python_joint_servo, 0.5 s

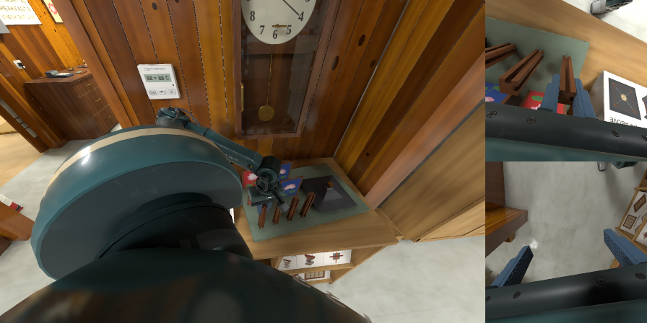R joints 94 5 76 113 81 101 61, 229 -542 1137, 0 0 -100, 0 100 0, 110. L joints 41 76 -71 125 -116 73 -56, 309 317 887, 0 0 -100, -96 29 0, 20. Torso joints 481. Base. Head 59 41. Camera 73 72 1416, 39 64 -66, 86 -52 0
right.servo_j([1.643, 0.090, 1.319, 1.967, 1.407, 1.768, 1.059])
right.gripper.move(0.110)
left.servo_j([0.712, 1.331, -1.234, 2.181, -2.027, 1.277, -0.977])
left.gripper.move(0.020)
torso.move(0.481)
base.move(0.000, 0.000, 0.000)
head.move(1.028, 0.722)

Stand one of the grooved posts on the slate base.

left.servo_j([0.814, 1.406, -1.134, 2.286, -1.865, 1.412, -0.985])
left.gripper.move(0.000)
head.move(1.026, 0.721)
